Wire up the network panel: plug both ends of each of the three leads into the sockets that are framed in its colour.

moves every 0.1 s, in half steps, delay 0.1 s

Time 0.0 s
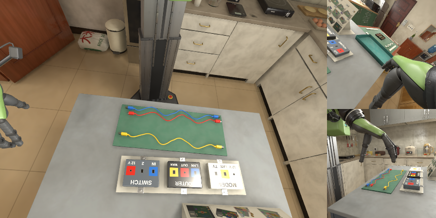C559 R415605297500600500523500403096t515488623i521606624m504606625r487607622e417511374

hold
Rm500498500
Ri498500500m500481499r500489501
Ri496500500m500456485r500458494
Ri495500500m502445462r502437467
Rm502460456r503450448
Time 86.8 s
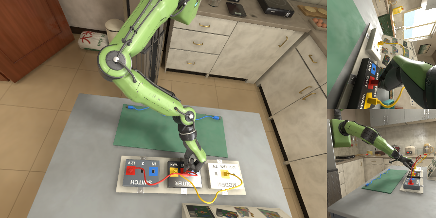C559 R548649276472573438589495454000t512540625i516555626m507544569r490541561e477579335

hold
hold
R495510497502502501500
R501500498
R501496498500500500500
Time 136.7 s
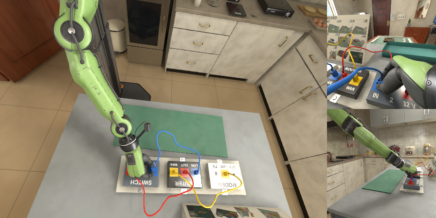C559 R512651274555584494495497400002t515534624i516558625m507545562r490543556e452567347

R500500500t501515495i502486495m500500502r500499502
Rt500506498i499496498m500499508r500499505
R500498500t499499500i495504500m500500508r500498509
R500490500t499498500i498504500m500499508r500498509
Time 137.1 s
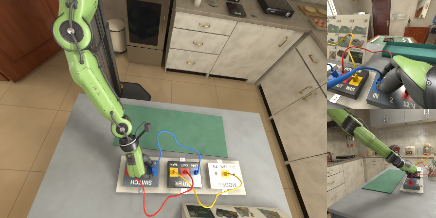C559 R512651274555584495494497400003t515533624i517559625m507544567r490542559e452567347

R500482500r500499507
R502478501t499498500m499499503r500500505
R502478501t500499500r500500501
R502486501r500500499
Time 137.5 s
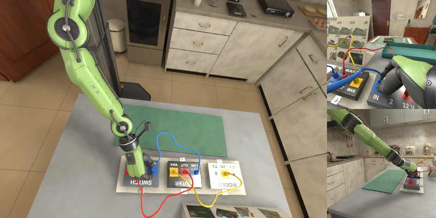C559 R512647274554584495494497400007t515531624i515562625m506543574r490540568e449563345

Rt500501500r500500498
hold
hold
hold
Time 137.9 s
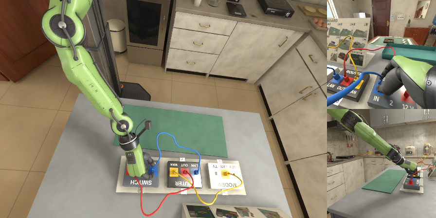C559 R512646274554584495494497400006t515532624i515562625m506543574r490540566e448562345

hold
R501498503t500504500i500496500
hold
Ri500495500
Rt500503500i500495500
Rt500503500i501495500
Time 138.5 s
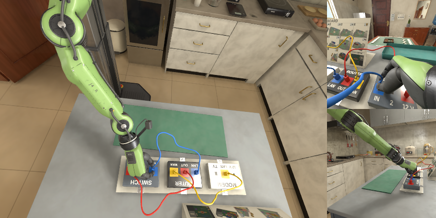C559 R512646274554584495494497400000t515536624i516558626m506543574r490540566e448562344

Rt500503500i501495500
R504506498t500499500i501495500
R507512497498500499500t501509497i502490496m500500499r500500499
R505518499t502520493i503480491m501500497r500500497
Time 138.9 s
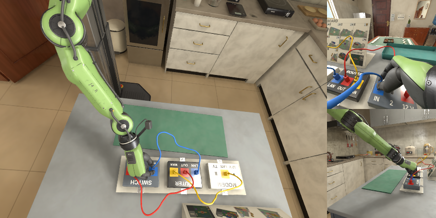C559 R513647274555583494494497400000t515536624i517554626m506543574r490540566e450564345

R499522502t503528489i505475487
R496526502t502526489m500500497r500500497
R496528502501502503500i503475487m500500497r500500497
R496528502m500500497r500500497
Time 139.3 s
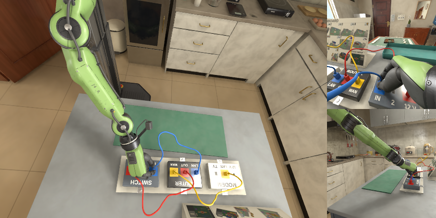C559 R513648274555583494494496400000t515538624i516553625m506543570r490540563e452566347

R494526506m500500497r500500497
hold
R495526504m500500497r500501497
R496526502
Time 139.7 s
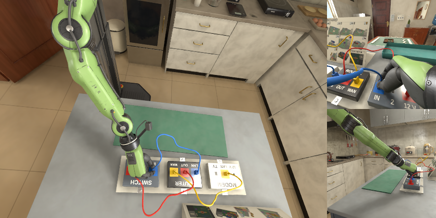C559 R512649274555583494494496400000t516539624i517553625m506543567r490540559e452566347

R498526503
Rm500501498r500501498
hold
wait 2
R499512502
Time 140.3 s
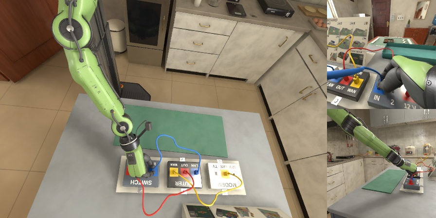C559 R512649274555583493494496400000t516539624i517553625m506544564r490542556e452566347

R500500500502500501500
R501494498
R500492500
hold
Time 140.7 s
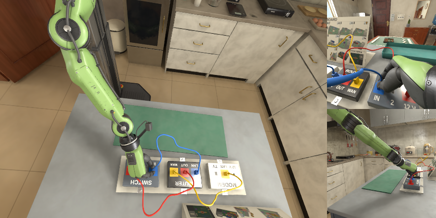C559 R512648274555584494494497400000t515539624i517553625m506544563r490542556e450565346

hold
hold
R500494500t503517494i504481492m500501499r500501500
Rt502511497i502488496
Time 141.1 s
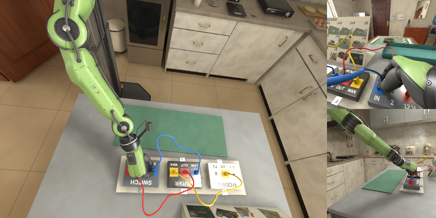C559 R513648274555584494494497400000t514539624i516553625m506544563r490542556e450564346

R500490500
R500490500
R500492500t503512496i503486495
hold
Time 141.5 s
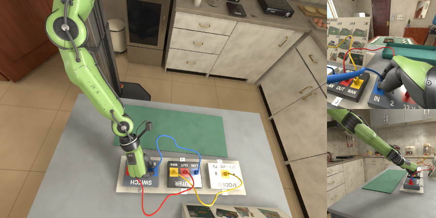C559 R513647274555584494494497400000t513538624i516553626m506545563r490543556e449564345

hold
hold
R499494502
Rt502509497i499490496
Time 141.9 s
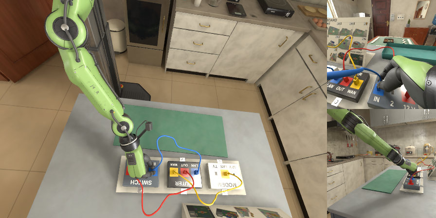C559 R512647273555584494494497400000t514538624i519553626m506545563r490543556e449564345

Rt502508498i499492497m500499502r500499502
Rm500499503
Rm500499503r500499502
Rt503505498i501495498m500499503r500499503
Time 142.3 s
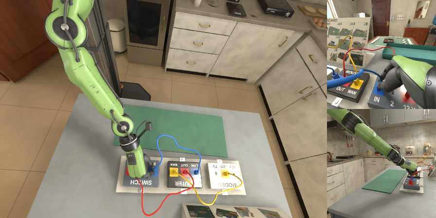C559 R512647273555584494494497400000t512538625i516553626m506544565r490542557e449564345

R498496499t503498499i500503499m500500506r500499505
Rt503493500i499509500m500500506r500499506
R497496501t503493500i499510500m500500506r500499506
R487496502i499508500
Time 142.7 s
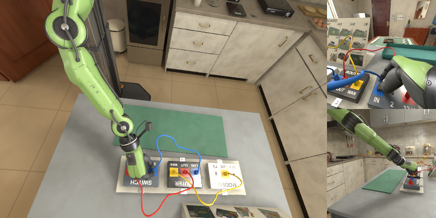C559 R513647273555583494494497400000t514535624i516556625m506544571r490541562e449563345

R478492501503500502500t500498500
R468490502503500502500i500501500
R463492503505500503500
R473496502
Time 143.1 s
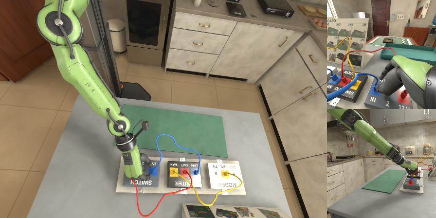C559 R508645273554584496494499400008t515530624i516563625m506544574r490540566e445558343

hold
hold
hold
hold
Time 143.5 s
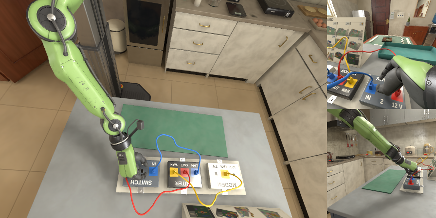C559 R505645274553585497494500400008t515530624i516563625m506544574r490540566e444557342

hold
R499502502r499500500
R499504502
hold
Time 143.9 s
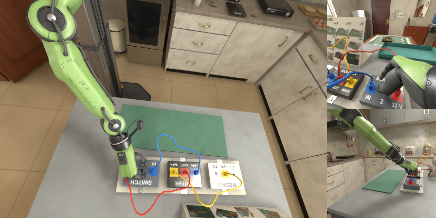C559 R505645274553585497494500400008t515530624i516563625m506544574r490540566e444558342

hold
hold
R498490499500490500500t500493500i499507500r501501500
R497476498503478499500
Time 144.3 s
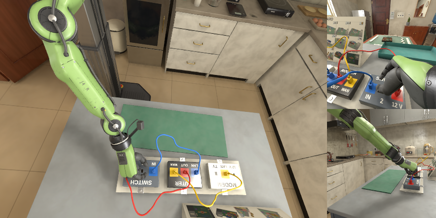C559 R505645274553585498497500400010t515529624i515564625m506544574r490540566e444557342

R489458491505468499500t500495500
R483444490510460499500i500502500
R476434493514454499500
R474426496518456497500r500499500
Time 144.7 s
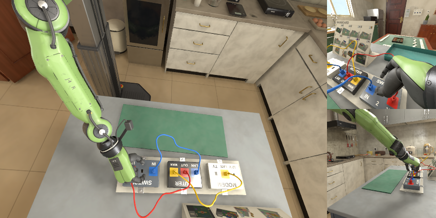C559 R502634273552584518524506403018t515524624i515570625m506544574r490541566e444546337

R480418498519460495500
R488410497516462496500
R492406498514464497500
R491406499512468496500
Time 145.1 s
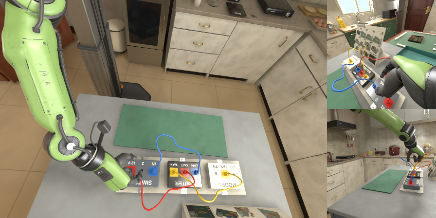C559 R498618273546580539547515413018t515524624i515570625m506544574r490540566e447539334

R490408501510470495500
R491408504508472495500
R495414504505476496500
R498422503502480497500
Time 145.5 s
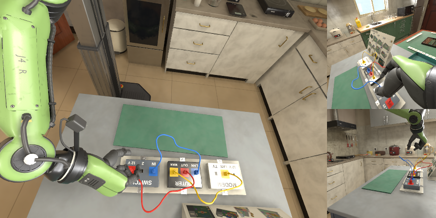C559 R496599273539576552565518426018t515524624i515570625m506544574r490540566e452533331

R501438503501484498500
R501456503501488498500
R501476503
hold
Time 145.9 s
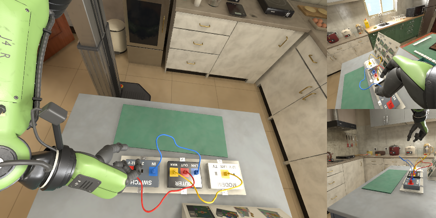C559 R496587273534575557572518433018t515524624i515570625m506544574r490540566e456529330

hold
hold
hold
hold
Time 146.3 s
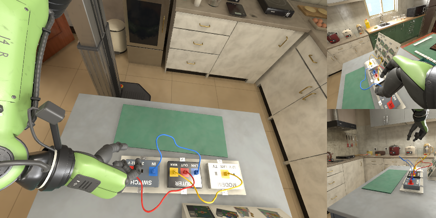C559 R496587273534575557572518433018t515524624i515570625m506544574r490540566e456529330

R502500501
hold
hold
hold
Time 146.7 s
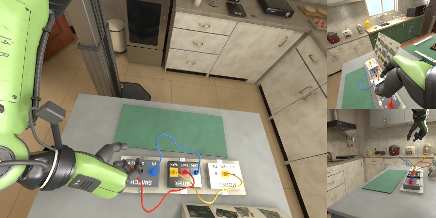C559 R496587273534575557572518433018t515524624i515570625m506544574r490540566e456529330

done
